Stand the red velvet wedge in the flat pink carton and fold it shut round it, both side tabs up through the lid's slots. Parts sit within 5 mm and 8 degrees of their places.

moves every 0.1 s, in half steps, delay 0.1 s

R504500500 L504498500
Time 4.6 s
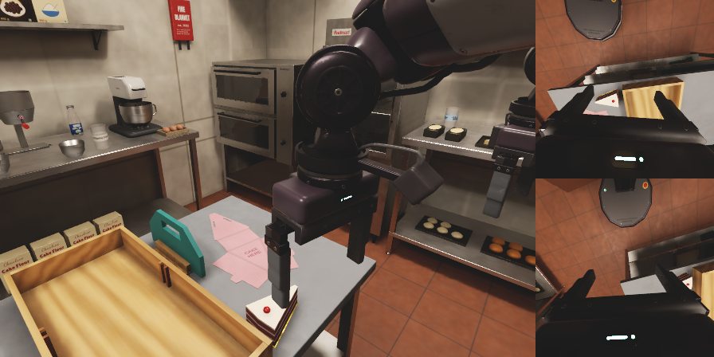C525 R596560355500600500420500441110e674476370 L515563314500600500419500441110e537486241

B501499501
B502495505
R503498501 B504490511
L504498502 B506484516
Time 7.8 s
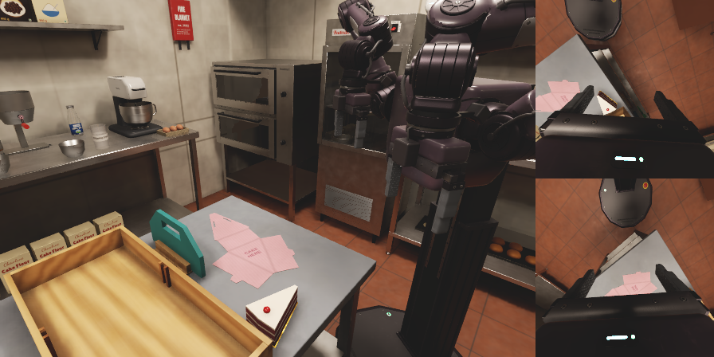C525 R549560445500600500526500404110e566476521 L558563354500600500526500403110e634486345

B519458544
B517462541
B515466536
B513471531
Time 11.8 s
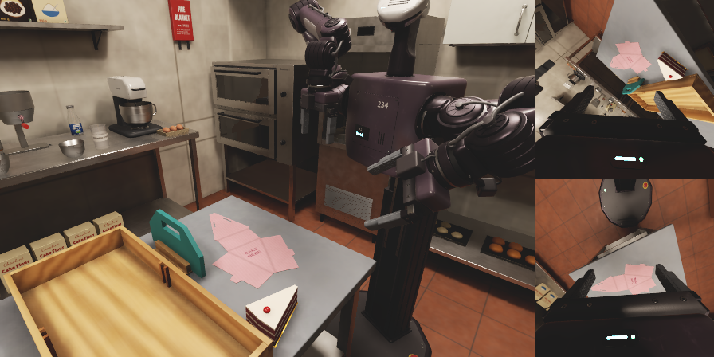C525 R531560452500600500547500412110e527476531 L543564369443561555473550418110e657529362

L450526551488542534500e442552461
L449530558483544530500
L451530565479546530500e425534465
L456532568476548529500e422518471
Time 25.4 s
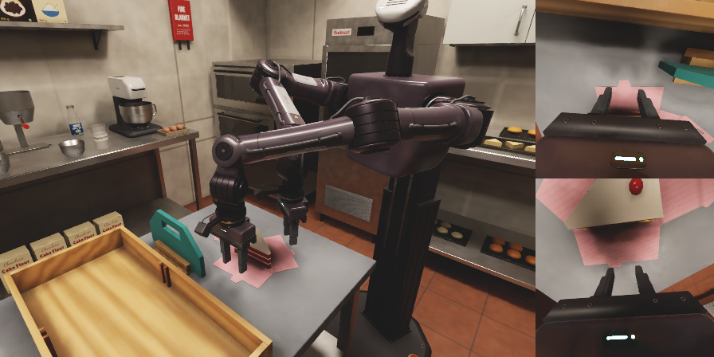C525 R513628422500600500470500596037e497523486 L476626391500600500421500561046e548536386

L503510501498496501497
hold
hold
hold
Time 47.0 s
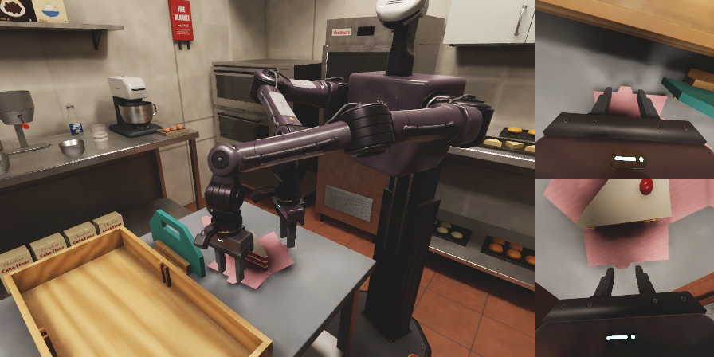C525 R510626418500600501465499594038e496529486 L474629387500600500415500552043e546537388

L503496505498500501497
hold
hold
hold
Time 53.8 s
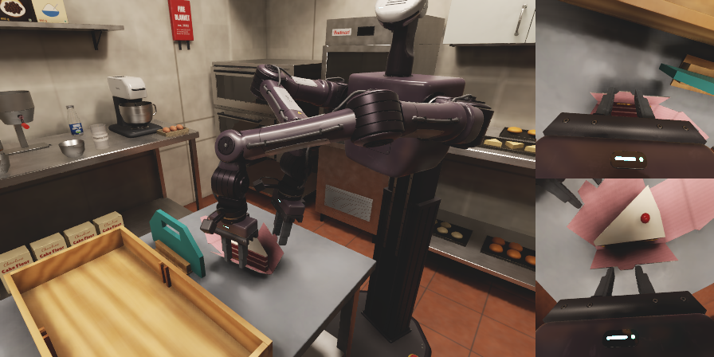C525 R504621415481598493465500594038e497525485 L477622392500600500415500553038e549531385

L503498501
R498494504500500500540 L503494501498502501540
R488472515499496498540 L508476497496512505540
R472452530498490494540e486464549 L516460495493524512540
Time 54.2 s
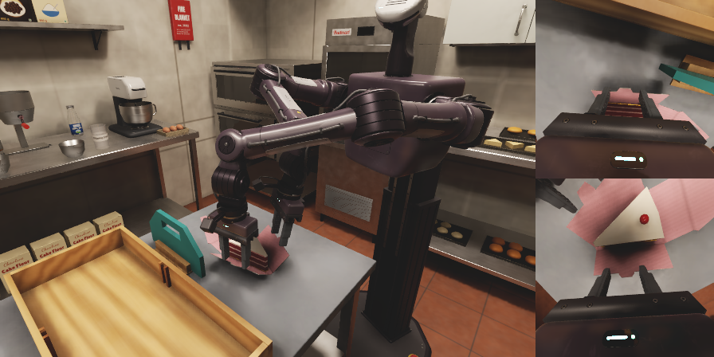C525 R503620415481598493465500594059e497525485 L477621392499600499416500554059e549530385

R447460551499482487540e477466576 L525472491489540519533
R429480567499476484530 L530496488484554527500
R419494573500476481500 L529506486483562530500
R415498575500476481500 L530508488483562530500
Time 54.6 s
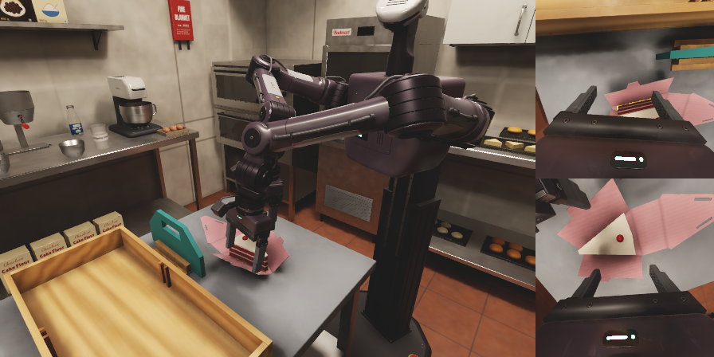C525 R490613427492599490452505587096e492519501 L482617389481598493440494580100e559523373

R414502574500478486500 L531508490484562531500e570490446
R415508571502480489500 L533506493487562532500e581508441
R414516567503486493500 L535504495493560533500e594536435
R412524563505490497500 L535506495497560533500e608556436
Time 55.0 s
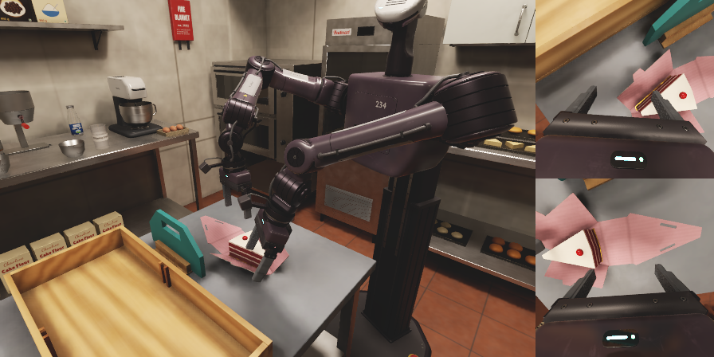C525 R473614441504599490440510580108e489520516 L487618387458591496479495598100e577522360

R411532562508494502500 L533506496504562533500e611562448
R412542556509498506500 L534506497509562532500e607562463
R431558544507500507500e489552486 L538504500512562533500
R454564532506500506500e489558483 L539504501513564532500
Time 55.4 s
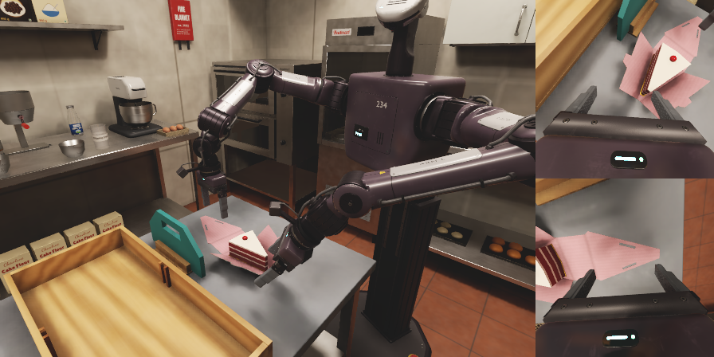C525 R453621454504600496437506577108e488523517 L495620386441578521526494596100e601534348

R478544521 L539504501514562534500e540538496
R493512504 L537508502514558534500e518540498
L525526510519544533500e487540501
L509538518524528530500
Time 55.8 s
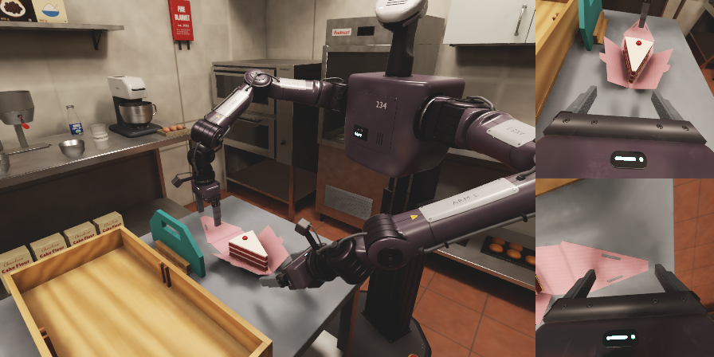C525 R446631458502600498436503577108e486531515 L503622386441558556568497573100e612542347

L502530515516514518500
hold
L500498504
L502498503500500500500
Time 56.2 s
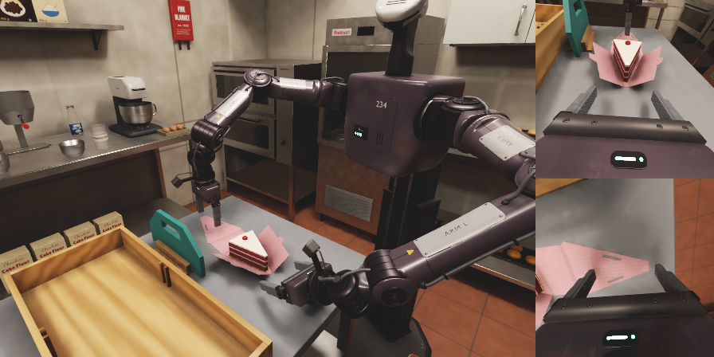C525 R446631458502600498437502577108e486531515 L504627388442542570577500564100e608549347

hold
hold
L499498503
hold
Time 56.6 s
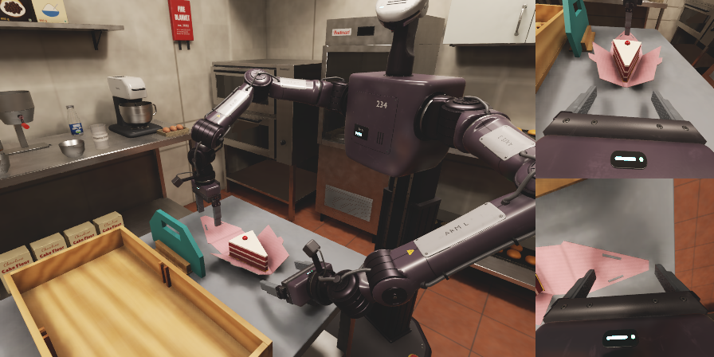C525 R446631458502600498437502577108e486530515 L504627388442542570577500563100e608549347

hold
L498496504
hold
hold
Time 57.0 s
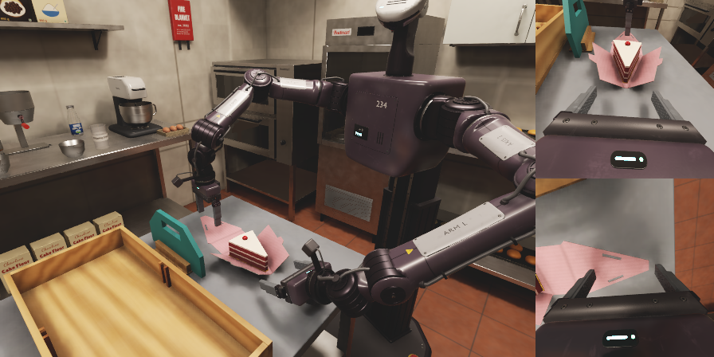C525 R446631458502600498437502577108e486530515 L503627389443542570577500563100e608549347

L501494502496500498497
L503472505485498488500
L504448510474498478500
L493448523467498474500
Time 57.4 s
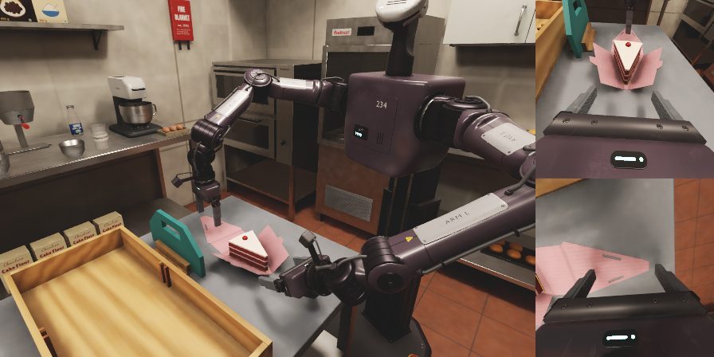C525 R446631458502600498437502577108e486530515 L503625389444547568577500564100e609546347

L479462537465500470497
L465478546467500471500
L457490551471500476497
L451504557475502480500
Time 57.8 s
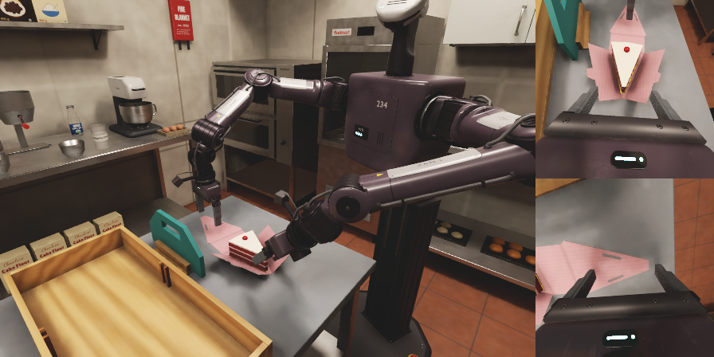C525 R446631458502600498437502577108e486530515 L498616397458576550576500565092e600534348

L452514559480502484497
R504498502 L460522552485500488500
L469526541491500494497e431502537
L479530527496500498500e450508530
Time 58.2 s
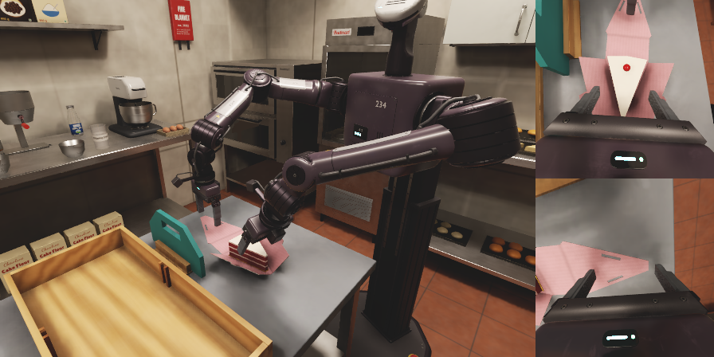C525 R446631458502600498437502577108e486530515 L488619407467585540577500564089e579530356

L489532519497500499497
L495520510
L501504502500500500497
hold
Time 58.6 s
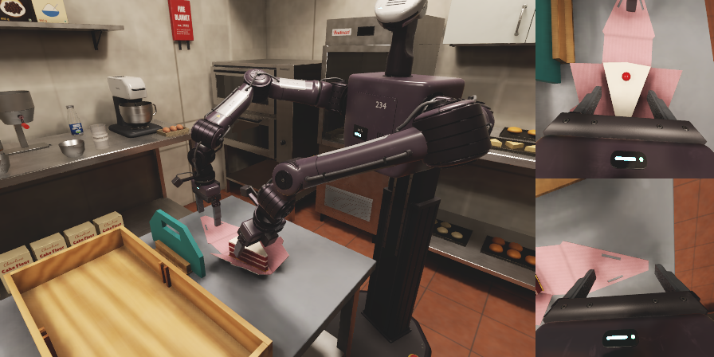C525 R446631458502600498437502577108e486531515 L484626412468587538577500564080e571532361

L503498501501500502497
hold
L503498501500500500497
hold
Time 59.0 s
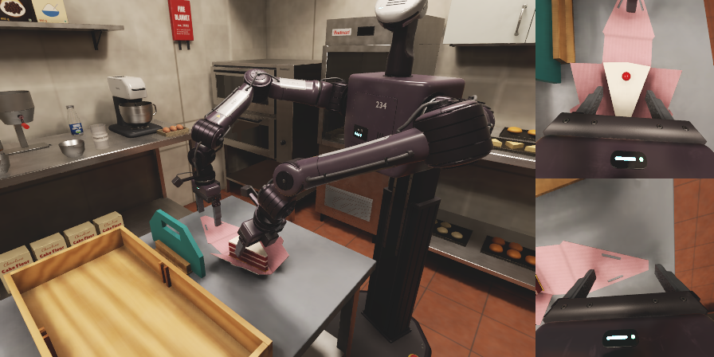C525 R446631458502600498437502577108e486531515 L485626412468587538577500564074e572532360

L503498501500500500497
hold
L503500501500500500497
hold
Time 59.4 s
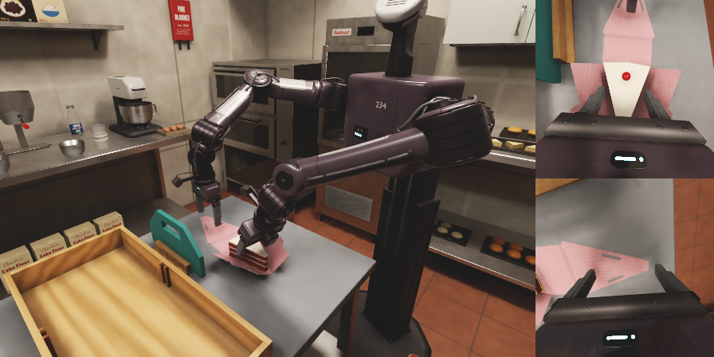C525 R446631458502600498437502577108e486531515 L485625412468587538577500564068e572532360

L500498500500500500497
hold
L503498501500500500497
hold
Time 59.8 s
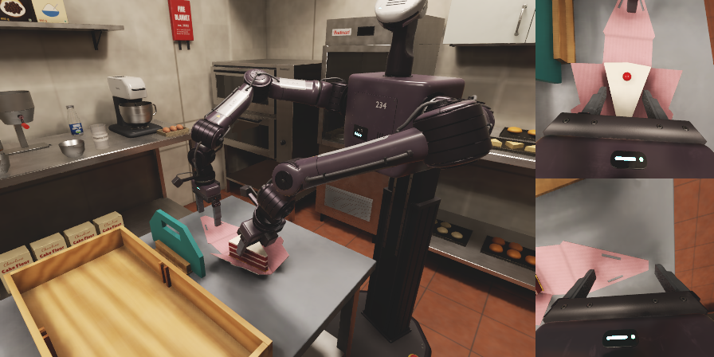C525 R446631458502600498437502577108e486531515 L484625412468587538577500564062e571532361

L503498501500500500497
hold
L503498501498500501497
hold
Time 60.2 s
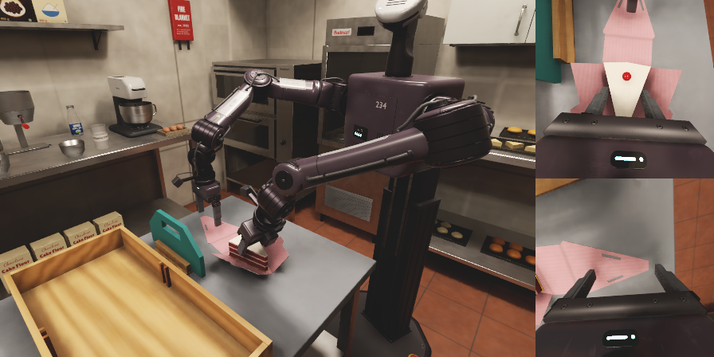C525 R446631458502600498437502577108e486531515 L484625412468587538577500564056e571532361

L503500501500500500497
L503498501
L503496501
L501494502
L502494506
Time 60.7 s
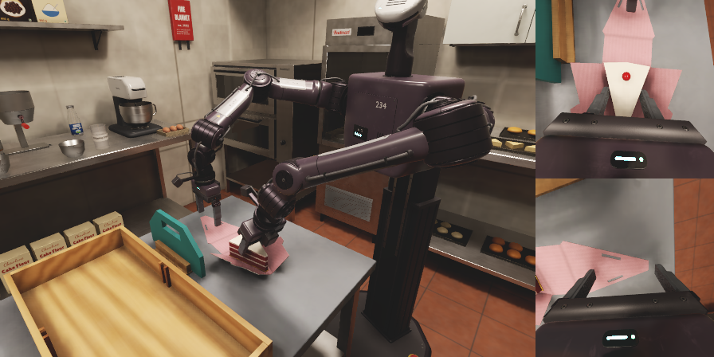C525 R446631458502600498437502577108e486531515 L485625412468587538577500564055e571532361

L501496509
L502502506
L503504501500500500513
hold
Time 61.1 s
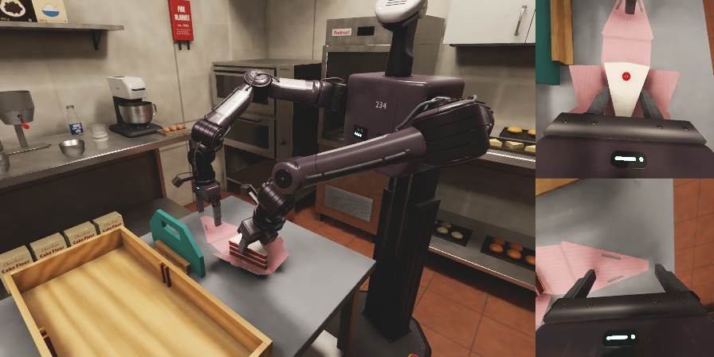C525 R446631458502600498437502577108e486531515 L484625413468587538577500564055e571532361

hold
L503500501
hold
hold
L511486491501500502500
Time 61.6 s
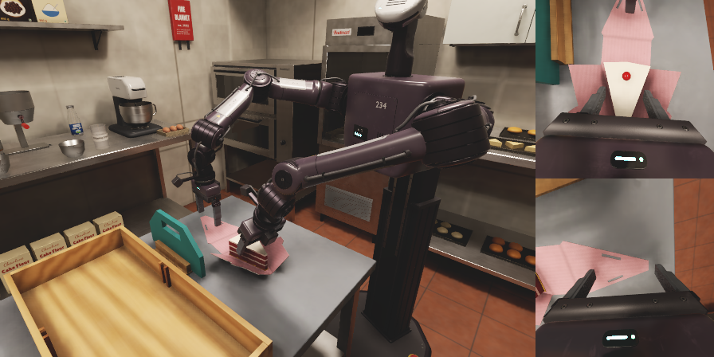C525 R446631458502600498437502577108e486531515 L484626413468587538577500564068e571532361

L527460471505498504500
L542448454510498508503
L553460442515500512500
L556478438519500514532
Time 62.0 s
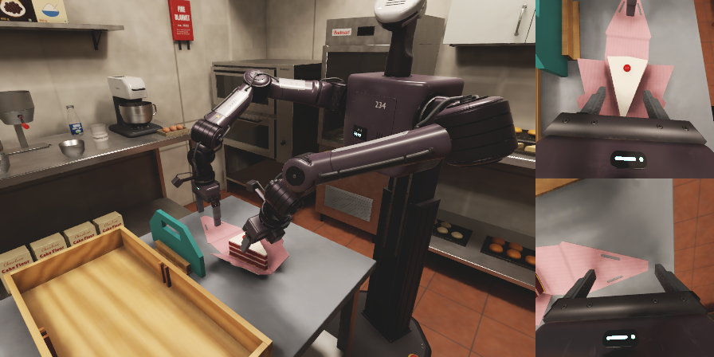C525 R446631458502600498437503577108e486531515 L489619407465584541576500565068e581530356

L551492439522500519500
L547506447528500525500
L540520455534500528500
L527536468534500528500
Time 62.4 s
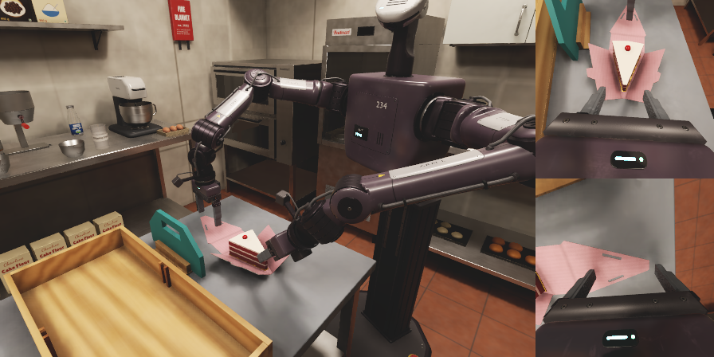C525 R446631458502600498437502577108e486531515 L500617394453570554576500565068e604536348

L513552487534500528500
L504550500527500523500
L500526504513500513500
hold
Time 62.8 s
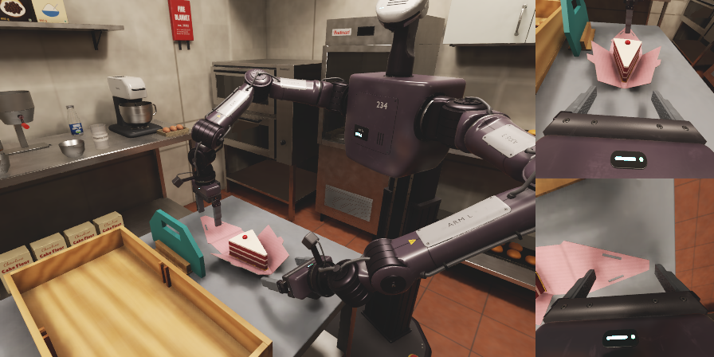C525 R446631458502600498437502577108e486531515 L504626389443547568576499565100e610549347

hold
hold
hold
hold
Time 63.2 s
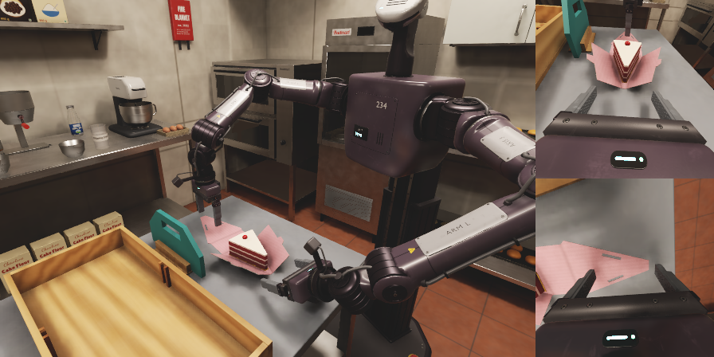C525 R446631458502600498437502577108e486531515 L504627390441542569576500565100e610550347

L502500499
hold
hold
hold
R502508499498498501500 L490504518
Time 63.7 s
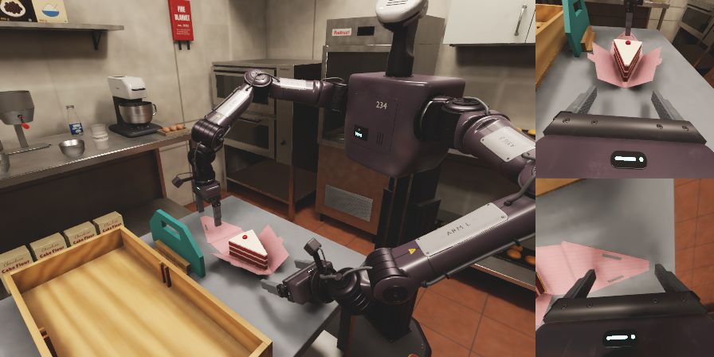C525 R446631458502600498437502577108e486531515 L504628389441542569576500565100e610550347

R502516496498496501500 L478510533
R503516498 L472510537
R503512498 L472502534501500502500e461506506
R504506500 L481490526509500506500e473512506
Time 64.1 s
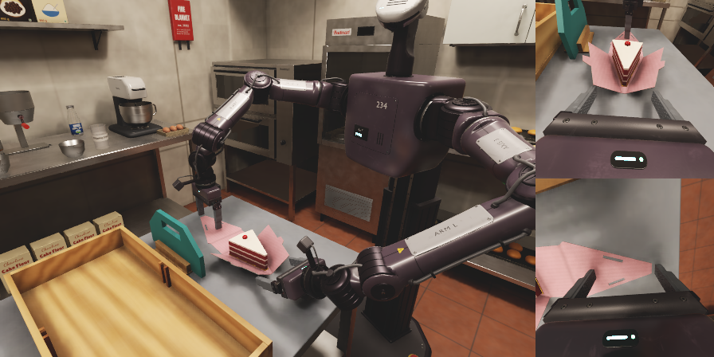C525 R446633457501600498435503576108e486532514 L500629394441542569576500565100e605552348

L491480515516500514500
L496476509518500517500
R504500502 L496474509517500515500
L495480508513500513500
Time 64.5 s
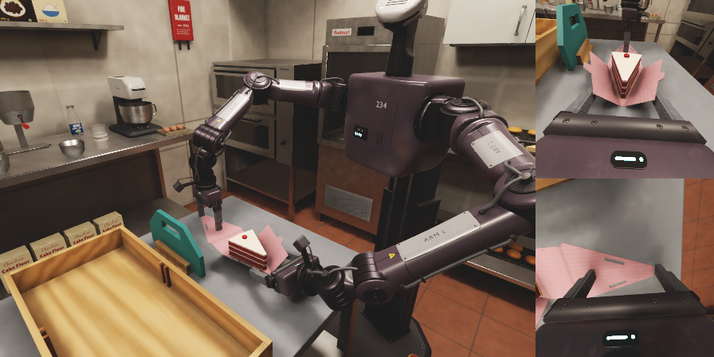C525 R446634457501600498435502576108e486533514 L497627398439532572576500565100e603555349

L498488508510500512500
L500492507505500508500
hold
hold
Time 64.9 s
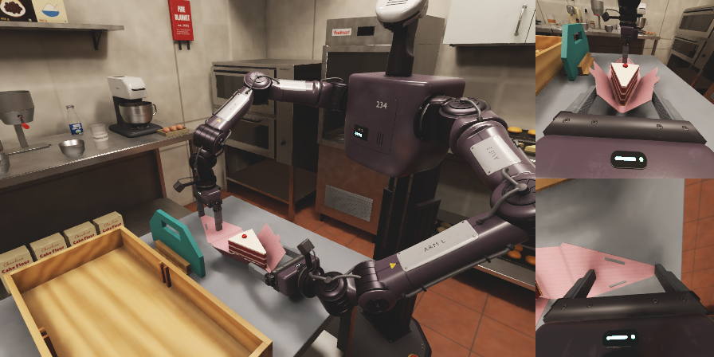C525 R447634457501600498435502576108e486533514 L496624400436519575576501565100e603559349

L501498502500500500490
L501498502500500500490
L501498502500500500490
L501498502500500500490
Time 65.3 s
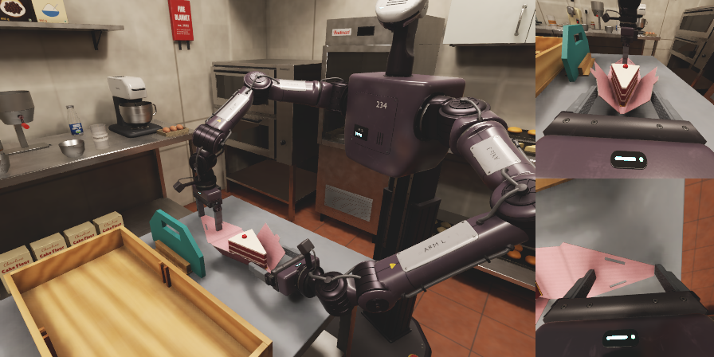C525 R447634457501600498435502576108e486533514 L496623400436519575576501565091e603559349

L501498502498500501490
L501498502498500501490
L501498502500500500490
hold
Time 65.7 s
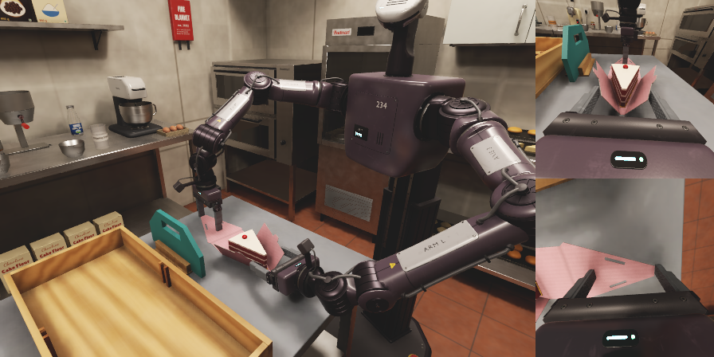C525 R447634457501600498435502576108e486533514 L496623399436519575576502565086e603559349

L502500503500500500460
L502500503500500500490
L501498502500500500490
L501498502500500500490
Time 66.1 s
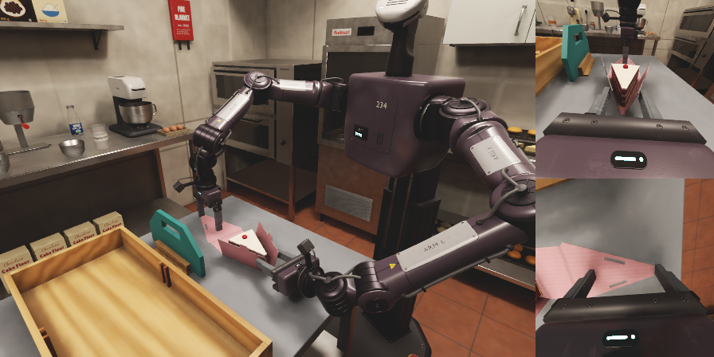C525 R447634457501600498435502576108e486533514 L496624400436519575576502565045e603559349

L501498502500500500490
L502498503500500500490
L502498503500500500490
hold
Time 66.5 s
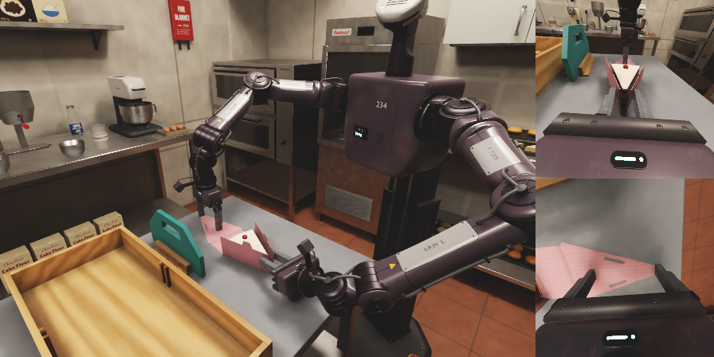C525 R447634457501600498435502576108e486533514 L496624400436519575576501565024e603559349

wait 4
L501498502498500501497
hold
hold
hold
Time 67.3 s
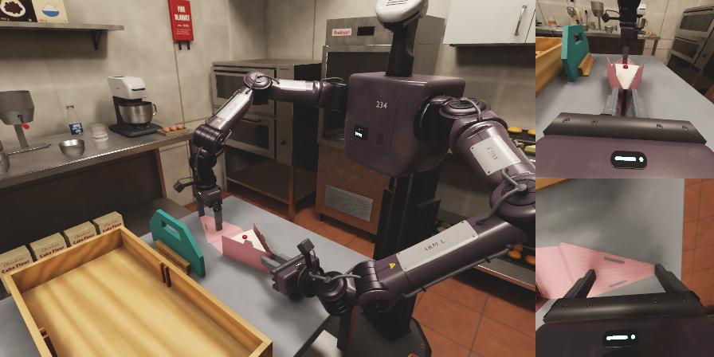C525 R447634457501600498435502576108e486533514 L496624400436519575576502565021e603559349

hold
L503498501500500500497
hold
L501498502500500500497
